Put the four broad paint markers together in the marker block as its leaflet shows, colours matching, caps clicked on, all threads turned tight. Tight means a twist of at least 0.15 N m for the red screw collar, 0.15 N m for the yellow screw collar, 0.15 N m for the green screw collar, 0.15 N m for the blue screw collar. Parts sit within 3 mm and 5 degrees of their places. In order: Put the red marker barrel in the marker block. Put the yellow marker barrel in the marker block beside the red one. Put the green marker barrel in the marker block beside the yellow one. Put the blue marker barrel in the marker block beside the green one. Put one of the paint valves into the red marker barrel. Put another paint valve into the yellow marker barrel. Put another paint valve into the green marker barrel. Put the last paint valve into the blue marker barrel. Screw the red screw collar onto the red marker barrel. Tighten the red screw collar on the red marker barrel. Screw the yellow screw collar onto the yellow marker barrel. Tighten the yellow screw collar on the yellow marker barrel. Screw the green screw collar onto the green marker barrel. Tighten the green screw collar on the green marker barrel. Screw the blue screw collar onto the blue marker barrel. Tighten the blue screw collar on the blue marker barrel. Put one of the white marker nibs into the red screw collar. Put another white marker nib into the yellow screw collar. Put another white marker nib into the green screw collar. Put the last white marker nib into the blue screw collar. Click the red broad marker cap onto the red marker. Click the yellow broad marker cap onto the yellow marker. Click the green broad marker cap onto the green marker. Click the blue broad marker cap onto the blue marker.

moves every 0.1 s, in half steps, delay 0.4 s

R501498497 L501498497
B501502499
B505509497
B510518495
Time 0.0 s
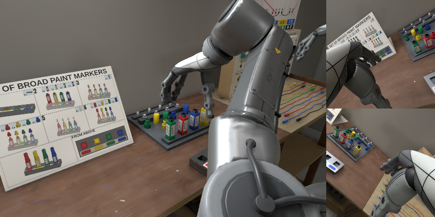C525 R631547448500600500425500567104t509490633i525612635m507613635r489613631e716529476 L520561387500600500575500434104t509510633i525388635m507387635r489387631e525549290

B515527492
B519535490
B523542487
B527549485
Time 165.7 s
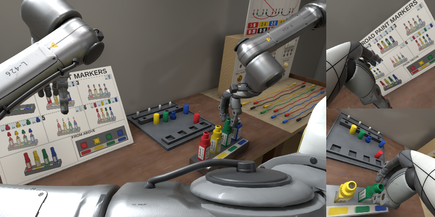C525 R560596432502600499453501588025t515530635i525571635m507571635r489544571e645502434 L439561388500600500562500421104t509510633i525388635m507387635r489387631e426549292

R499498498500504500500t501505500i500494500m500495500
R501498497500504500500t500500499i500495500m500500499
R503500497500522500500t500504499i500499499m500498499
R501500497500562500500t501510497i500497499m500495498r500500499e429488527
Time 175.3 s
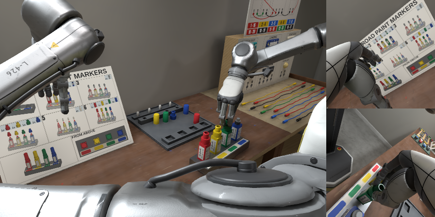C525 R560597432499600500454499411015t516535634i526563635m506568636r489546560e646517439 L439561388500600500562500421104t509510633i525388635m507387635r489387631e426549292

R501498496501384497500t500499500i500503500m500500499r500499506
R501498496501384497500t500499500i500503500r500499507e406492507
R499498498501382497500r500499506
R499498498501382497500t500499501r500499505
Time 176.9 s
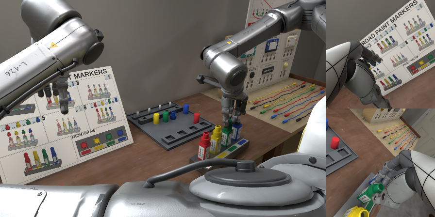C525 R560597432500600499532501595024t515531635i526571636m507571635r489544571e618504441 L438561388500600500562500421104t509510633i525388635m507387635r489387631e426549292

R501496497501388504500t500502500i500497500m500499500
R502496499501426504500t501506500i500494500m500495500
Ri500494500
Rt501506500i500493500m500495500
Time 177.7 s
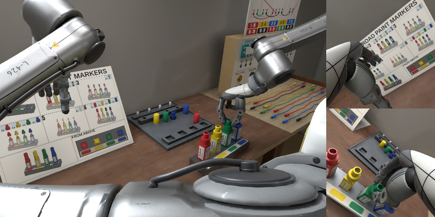C525 R560597432501600500426500567015t516535635i526566636m507567635r489544571e654505432 L439561388500600500562500421104t509510633i525388635m507387635r489387631e426549292

R501500497500502500500t501509497i499496498m500496498r500500497
R501500497500504500500t501510497i499495498m500495498r500500497
Rt501511497m500494498r500500497
R499498498500508500500t501511497r500500497
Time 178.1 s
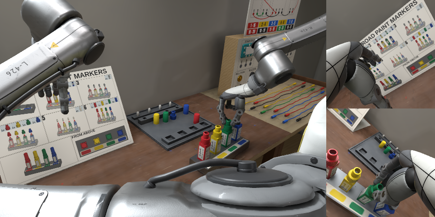C525 R560597432500600500426500567012t516537634i526564636m506567635r489544569e654505432 L439561388500600500562500421104t509510633i525388635m507387635r489387631e426549292

R501500497500544500500t500511497r500501497e450490520
R501500497500586500500t500511496r500501497
R497498497500610500500t500512496i499494498m500493497r500501497e363490544
R497500497499616498500t501514495m500492496r500501497
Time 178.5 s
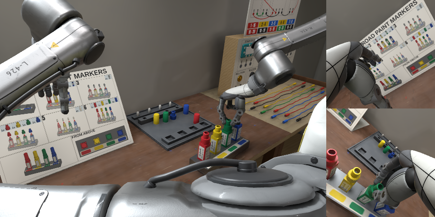C525 R560597432500600500428500569012t516537634i526564635m507567635r489544566e653505432 L439561388500600500562500421104t509510633i525388635m507387635r489387631e426549292

R499498498501616497500t501515495i498492497m500491496
R501498497501618496500t501515495r500501499e377512522
R501500497501616496500t501515495
R499500498499616498500t501515495
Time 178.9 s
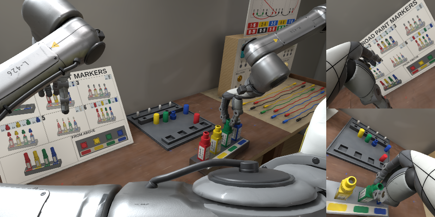C525 R560597432499600499480501598012t516537634i526564635m507567635r489545562e631503439 L439561388500600500562500421104t509510633i525388635m507387635r489387631e426549292

R499500498499616498500t501515495i499493498e447532511
R502500499499616498500t501515495
R502498499499616498500t500515495
R502498499500616500500t500515495e503532510
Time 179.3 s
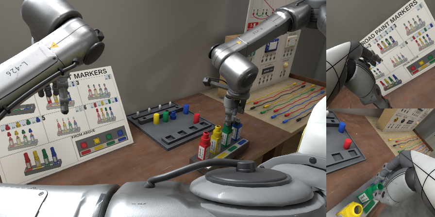C525 R560597432499600500567501575011t516538634i525563635m507567635r489546561e612507443 L438561388500600500562500421104t509510633i525388635m507387635r489387631e426549292

R502500499498616501500t500515495
R502500499498616501500t500515495
R502500499498618501500t500515495e548524506
R502498499501618502500t500515495
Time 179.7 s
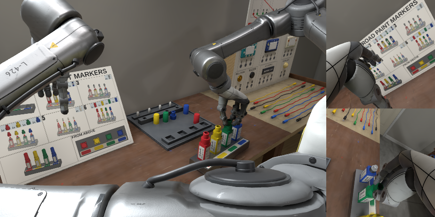C525 R560597432500600500599500511011t516538634i526563635m507567635r489546561e608513444 L438561388500600500562500421104t509510633i525388635m507387635r489387631e426548292

R503498501501616502500t500515495
R503498501499616503500t500515495
R503498501499618503500t500515495e588504487
R502498499499618503500t500514495m499490495
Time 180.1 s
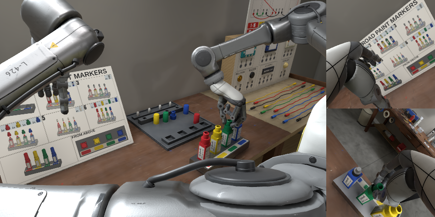C525 R560597432501600500568500427011t516538634i526563635m507567635r489546561e617518446 L438561388500600500562500421104t509510633i525388635m507387635r489387631e426549292

R504498499499616503500t500514495
R504498499499612503500t500512496i499494498m499492496
R502498499499574503500t500504499i500498499m500497499
Rt500499500i500501500m501501500
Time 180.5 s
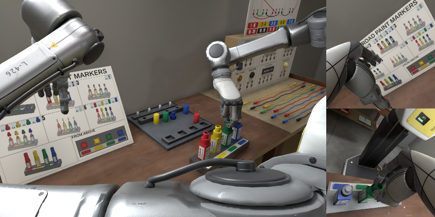C525 R560597432501600500503500400011t516538634i526563635m507567635r489546561e636519443 L439561388500600500562500421104t509510633i525388635m507387635r489387631e426549292

hold
Rt500499500i500501500m500502500
Ri500501500m500502500
Rt500498500i500503500m500503500
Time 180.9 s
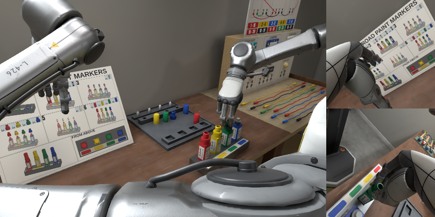C525 R560597432501600499443500418012t516537634i527564635m507567635r489546561e649518438 L439561388500600500562500421104t509510633i525388635m507387635r489387631e426549292

Rt499493500i500508500m500506500r500499503
Rt498491500i499510500m500508500r500499506
Rm500506500r500497507
Rm500502500r500498507
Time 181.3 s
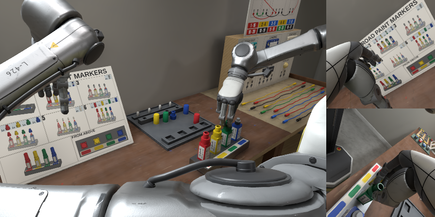C525 R560597432500600499443499418015t516536634i526565635m507569635r489546561e649518438 L439561388500600500562500421104t509510633i525388635m507387635r489387631e426549292

Rt500498500
R501498497502474499500r500500503
R501498497503434501500e438504524
R499498498500406500500
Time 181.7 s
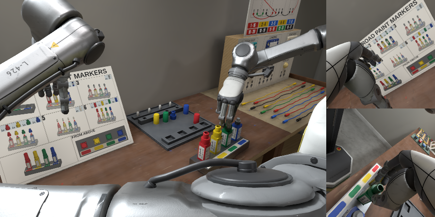C525 R560597432500600499443499418032t515527634i525575635m507576635r489544567e649518438 L439561388500600500562500421104t509510633i525388635m507387635r489387631e426549292

R497498499500398500500
R497498497502396499500
R499498496502394499500e401498519
R501498496501394497500
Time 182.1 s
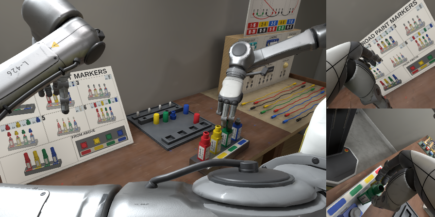C525 R560597432499600500470500405034t515526634i525576635m507576635r489543571e640519442 L439561388500600500562500421104t509510633i525388635m507387635r489387631e426549292

R501498497501396497500
R499498498501396497500
R499498498501396497500e434482498
R499496498504394499500
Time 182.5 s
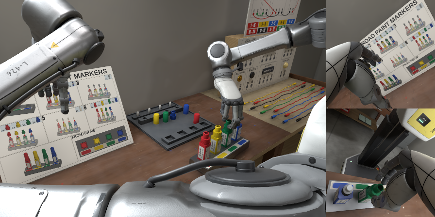C525 R560597432498600499542500409034t515526634i525576635m507576635r489543571e623519445 L439561388500600500562500421104t509510633i525388635m507387635r489387631e426548292

R501496497504394499500
R501496496502396499500
R501498497502396499500e481474492
R501498497502396499500
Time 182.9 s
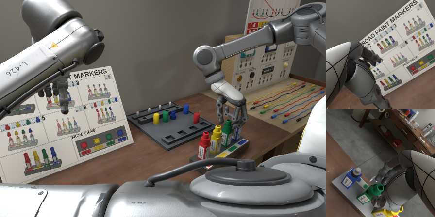C525 R560598432499600499596501471034t515526634i525576635m507576635r489543571e611516445 L438561388500600500562500421104t509510633i525388635m507387635r489387631e426549292

R499498498502396499500
R499500498502412499500
R502508499502436499500
R501514497500454500500
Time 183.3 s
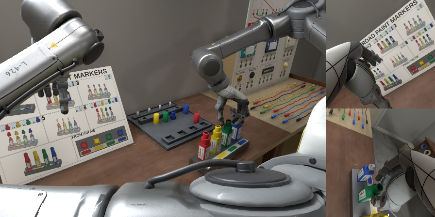C525 R560598432499600499590501543034t515526634i525576635m507576635r489543571e609511444 L438561388500600500562500421104t509510633i525388635m507387635r489387631e426549292

R501516497500462500500e508496499
R502510499500472500500t501503500i500496500m500497500
R502504499t501504500i500495500m500495500
R503500497501500502500t501504500i500495500
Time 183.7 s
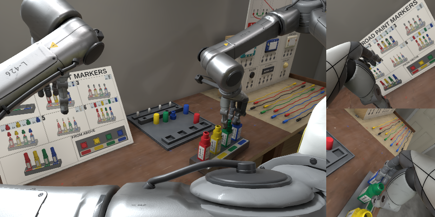C525 R560599432500600499558500582034t515526634i525576635m507576635r489543571e612509443 L438561388500600500562500421104t509510633i525388635m507387635r489387631e426549292

R501498497501506502500t501504500i500495500m500495500
Ri500495500m500495500
R502498499500504500500t501503500i500495500m500495500
R502500499500504500500t500501500i500499500m499500500
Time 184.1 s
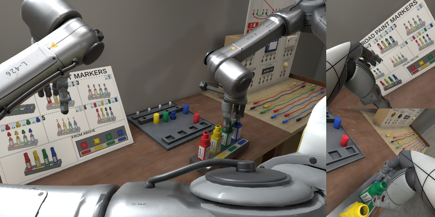C525 R560601432500600499547500588027t515529634i525572635m507572635r489543571e613508443 L438561388500600500562500421104t509510633i525388635m507387635r489387631e426549292

R501500497500504500500t501513497i499494498m499496498r500500499
R501500497500528500500t503525492i498489496m499490495r500500497
R502498499500566500500t503531488i498485494m500486493
R500498500500590500500t503529489i498484494r500500497
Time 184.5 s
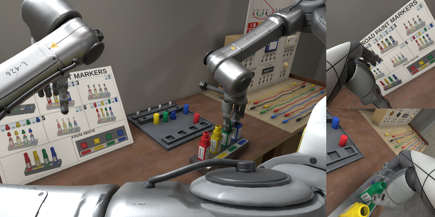C525 R560601432500600500550501586022t515530634i526568636m507568636r489543571e613508443 L438561388500600500562500421104t509510633i525388635m507387635r489387631e426549292

R499498498499598498500t503529489i497483494m500486494r500500497e473526507
R502500499499598498500t503529489r500500497
R502500499500600500500t503529488r500500497
R504498499500600500500t503529488r500501497
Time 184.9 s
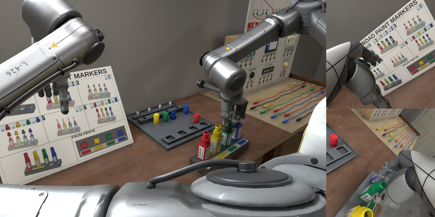C525 R560601432499600500579501561019t516533634i526568635m507568634r489543568e609512444 L438561388500600500562500421104t509510633i525388635m507387635r489387631e426549292

R504498499500598500500t503529488r500501497e519522507
R502500499498598501500t503529489r500501497
R502500499498600501500t503529489r500501498
R504500499499600503500t503529489
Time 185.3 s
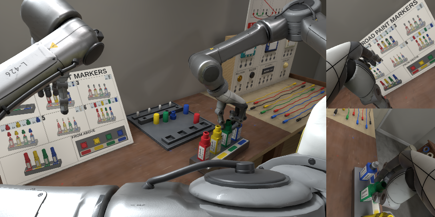C525 R560601432500600500600500503019t516533634i526568635m507568635r489543565e608517445 L438561388500600500562500421104t509510633i525388635m507387635r489387631e426549292

R504500499501600502500t503529489r500502499
R502498499500574500500t503530489e546506498
R501498497498538501500t503530488i497485495m498485494
Rt503530488m498486494
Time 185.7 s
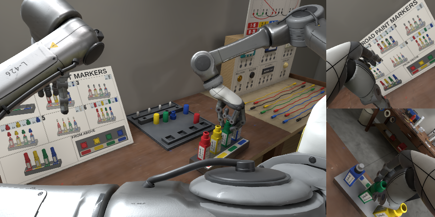C525 R560601432501600500578499437019t516533634i526568635m508568635r489545561e617521446 L438561388500600500562500421104t509510633i525388635m507387635r489387631e426549292

Rt503530488
Rt503530489
R501498497501530502500t503530489
R501498497501572502500t503530489
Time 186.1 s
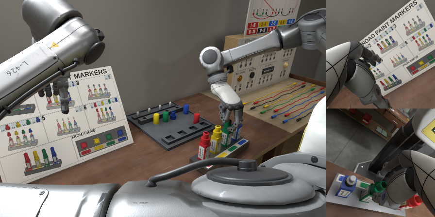C525 R560601432501600500545499411019t516532634i526567635m507567635r489547560e623522446 L439561388500600500562500421104t509510633i525388635m507387635r489387631e426548292

R502498499500576500500t503530489
R502498499498542501500t503531488
Rt503530488i497489496m500484493
Rt503530488m500483492
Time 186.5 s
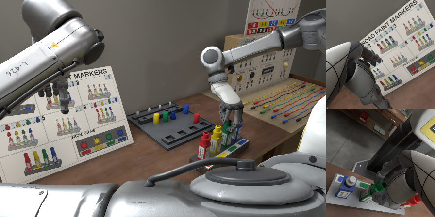C525 R560601432500600500532500405018t516532634i526566635m506568635r489547560e629522445 L438561388500600500562500421104t509510633i525388635m507387635r489387631e426548292

Rt503530488
Rt503530488
Rt502528490i498491497m498483493
Rt501514496i499496498m499492497
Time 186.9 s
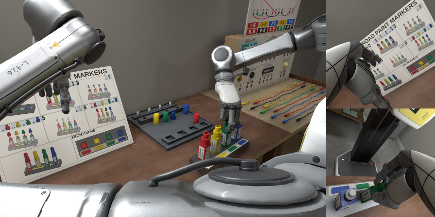C525 R560601432500600499506499400017t516533634i526563635m507569635r489547560e633523445 L439561388500600500562500421104t509510633i525388635m507387635r489387631e426549292

R501496497t500500499i500501500m501500500
Rt500499500m501501500
R501496497502498499500
Rt500501500i500501500m500501500
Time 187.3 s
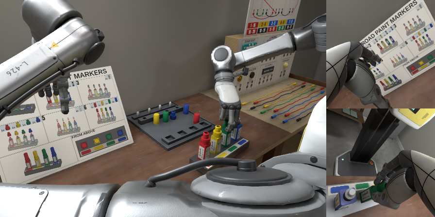C525 R560601432500600499506499400018t516533634i526563635m507569636r489547560e633523445 L439561388500600500562500421104t509510633i525388635m507387635r489387631e426548292

R501498497500496500500t500500499i500502500
R499498498500496500500t499496499i500507500m500505499r500499501
R499498498500496500500t499494500i500511500m499506499r500498505
R501484497i500508500m499505499r500499506
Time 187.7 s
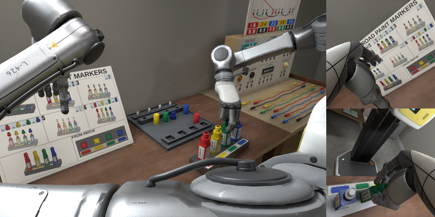C525 R560601432500600500507500400022t515530634i526565635m508571636r489547560e633522445 L439561388500600500562500421104t509510633i525388635m507387635r489387631e426548292

R501464497501498502500t500499501i500502501m499500500r500498509
R495444504501488502500t500502500i500500501m500499500
R488434514500472500500t501509499i499497500m500496500r500499503e463474501
R474446531502452499500t500502500i500499500m500499500r500500502e427478507
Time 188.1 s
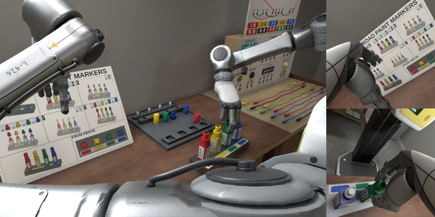C525 R560600432500600499509499400035t514525634i526575635m507577635r489545564e632522445 L438561388500600500562500421104t509510633i525388635m507387635r489387631e426548292

R461468548502432499500t500501500i500498500e396488510
R454486559501418497500t500505499i500496499m500497499r500500499
R450496562501414497500t500499500i500500499m500499500r500499500
R452502559502414499500i500501500e384490493
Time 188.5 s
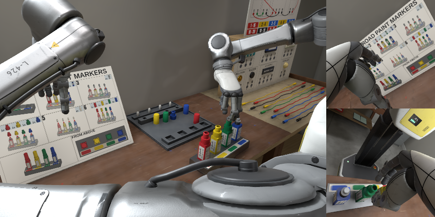C525 R556588437499600500533500406028t515530634i525573635m507574635r489544571e627517444 L439561388500600500562500421104t509510633i525388635m507387635r489387631e426549292

R452506559502414499500r500500501e386466479
R454508559504414499500e392456471
R454510559504414501500e407470473
R454514561504414501500e428486477
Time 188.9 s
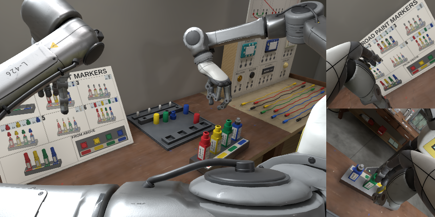C525 R547587448499600498577500436026t515530634i526572635m507573635r489543571e605516445 L438561388500600500562500421104t509510633i525388635m507387635r489387631e426549292

R455516563504414501500
R455518563504414501500
R456520560504414501500
R457522558503414501500
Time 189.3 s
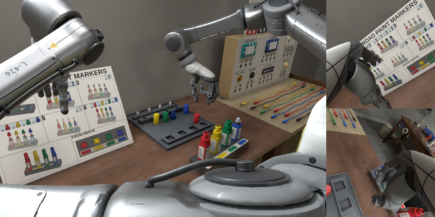C525 R537590461500600498600500491029t515528634i526573635m507573635r489543571e587510440 L438561388500600500562500421104t509510633i525388635m507387635r489387631e426549292

R457524558503412501500
R457528558503412503500
R457532558503414503500
R462536552503416503500
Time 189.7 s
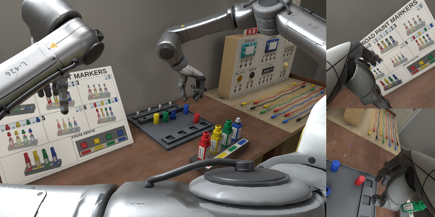C525 R527595475501600498583500556029t515528634i526573635m507573635r489544571e582510438 L438561388500600500562500421104t509510633i525388635m507387635r489387631e426548292

R467542548503418503500
R477542534503436503500
R489540518503464503500
R495528506
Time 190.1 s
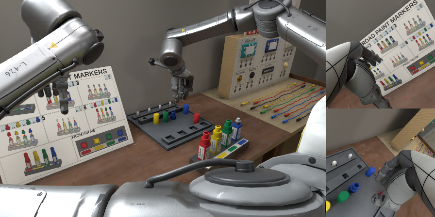C525 R518602487501600499536501593029t515528634i526573635m507573635r489544571e584512440 L438561388500600500562500421104t509510633i525388635m507387635r489387631e426548292

R499514498
hold
hold
hold
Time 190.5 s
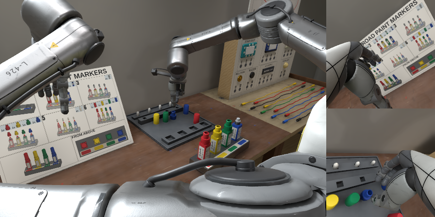C525 R515609490501600500514500599029t515528634i526573635m507573635r489544571e586517442 L438561388500600500562500421104t509510633i525388635m507387635r489387631e426548292

hold
R503514501t500502500i500498500m500499500
R503530501i500499500m500500501
R503540501t500507498i500497499m500497499r500500499
R502538499t500502500i500498500m500498500r499500500
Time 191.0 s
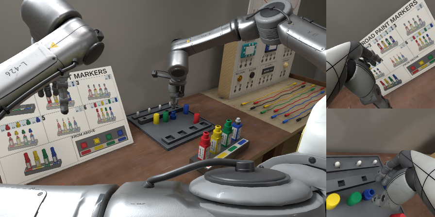C525 R515609490500600500514500599029t515528634i526573635m507573635r489544571e587517442 L438561388500600500562500421104t509510633i525388635m507387635r489387631e426548292

R501530497t500503500i500496500m500495500r500500501
R501518497r500500501
R502508499t500502500i500496500m500496500
R504504499t500503500i500496500m500495500
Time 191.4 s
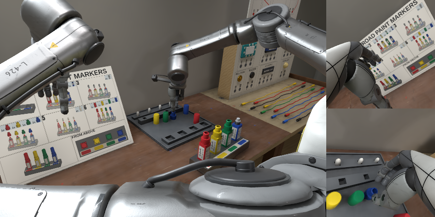C525 R515616491500600500514500599023t516532633i526571635m507572635r489544571e585522442 L438561388500600500562500421104t509510633i525388635m507387635r489387631e426548292

Ri500496500m500495500
Rt500503500i500496500m500495500
Rt499500500i499500500m500499500
Rt500505498i499498499m500498498r500500498
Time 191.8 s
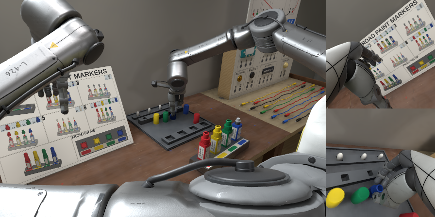C525 R515619491500600500514500599017t516534634i526567635m507567635r489544572e584524443 L438561388500600500562500421104t509510633i525388635m507387635r489387631e426548292

R501498497t501510497i499497498m500496497r500500497
Rt501511496i500495498m500495497r500500497
Rt500509498r500500497
Rt500509498r500500497
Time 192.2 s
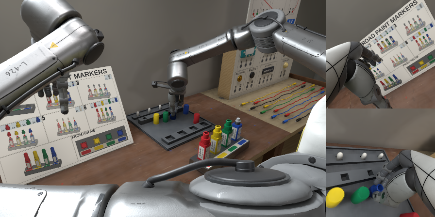C525 R515620491500600500514500599013t516535634i525564635m507564635r489544571e584524443 L438561388500600500562500421104t509510633i525388635m507387635r489387631e426548292

Rt500508498i499496499r500500497
R504496499t500509497r500500497
Rt500509497r500501497
Rt500509498i499495499m499495499r500501497
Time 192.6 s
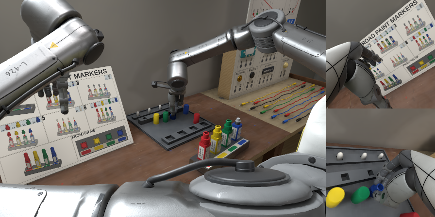C525 R515620491500600500514500599010t516537633i526563634m507564634r489544568e584524443 L438561388500600500562500421104t509510633i525388635m507387635r489387631e426548292

Rt500509498r500501497
Rt500509497r500501497
R503488497500498500500t501510497i499494498m500494498
R506466494500496500500t501510497r500501499
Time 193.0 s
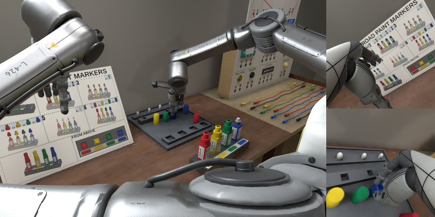C525 R515619491500600500514500599010t516537633i526563635m507564634r489544564e584524443 L438561388500600500562500421104t509510633i525388635m507387635r489387631e426548292

R520444483500490500500t500510497r500501499
R540432466500480500500t500510497
R558430450500472500500t501511497i499494498
R571434440500468500500t501513496i499493498m500493497
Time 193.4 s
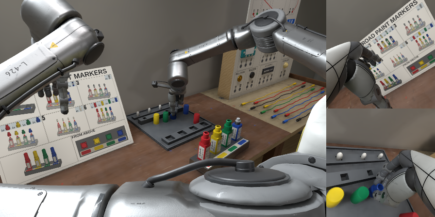C525 R516617490500600500512500599010t516537634i526563635m507563635r489545561e586522443 L438561388500600500562500421104t509510633i525388635m507387635r489387631e426548292

R577442433500468500500t501515495i498492497m500492496
R581448430500468500500t501516495
R583452430499468498500t501516495e609460480
R584456429499468498500t501516495e609468474
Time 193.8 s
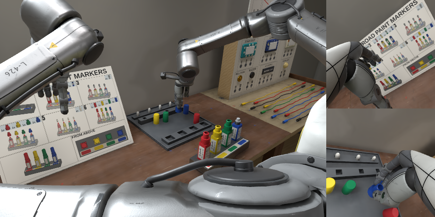C525 R524605483499600501498499600010t516537634i526563635m507563635r489546560e603508442 L438561388500600500562500421104t509510633i525388635m507387635r489387631e426548292

R584460427497468499500t501516495e614478470
R585464425497466499500t501516495e619490464
R585468425500466500500t501516495m499493497e621500457
R586472427500468500500t501516495e623512450
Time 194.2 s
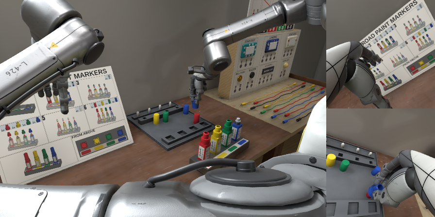C525 R540594470499600502475497597009t516537634i525562635m507563635r489546560e627499438 L438561388500600500562500421104t509510633i525388635m507387635r489387631e426549292

R581480430498470501500t501516495e616522448
R570488438497474499500t501515495
R552502452497480499500t501515495
R531518471497488499500t501515495
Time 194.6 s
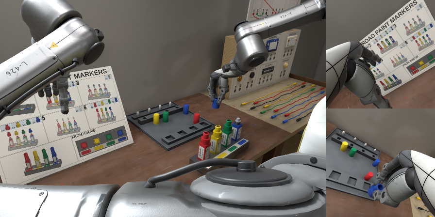C525 R560586453498600503450496587009t516537634i525563635m507563635r489546560e653499429 L439561388500600500562500421104t509510633i525388635m507387635r489387631e426549292

R513520488t501515495
R505512494t500510497i499494498m500495498
Rt500510497
Rt500510497
